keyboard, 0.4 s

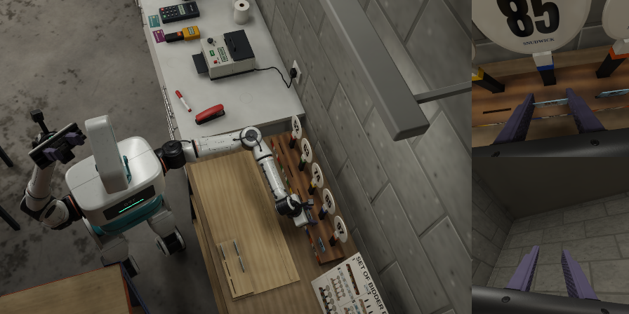R -325 937 527, 45 -77 -46, -71 0 -70, 42. L 404 1962 788, 56 81 18, 30 0 -95, 59. Base. Camera 2058, 4 88 48, 100 -4 0

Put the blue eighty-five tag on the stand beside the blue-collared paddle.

L> d7 f14 w2 x10
